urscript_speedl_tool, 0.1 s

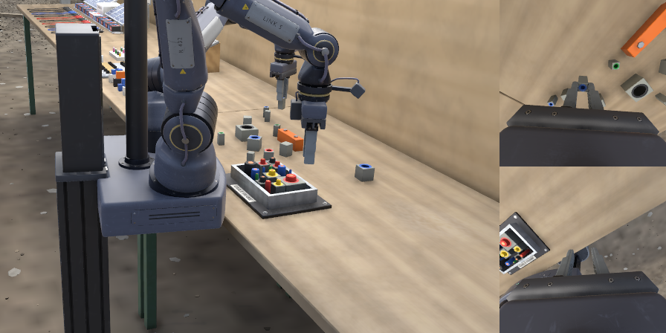R 145 451 1281, 0 100 0, -3 0 -100, 33. L 139 567 2203, 1 100 0, -51 0 -86, 18. Base. Camera 1534, 2 35 94, 100 -5 0

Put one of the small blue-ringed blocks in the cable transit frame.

speedl(in_tool([-0.001, 0.005, 0.001, 0.00, 0.00, 0.00]), a=5) # right
rq_move(178) # right
speedl(in_tool([0.127, 0.195, -0.022, 0.02, -0.01, 0.25]), a=5) # left
rq_move(234) # left
set_base([0.000, 0.000, 0.00])
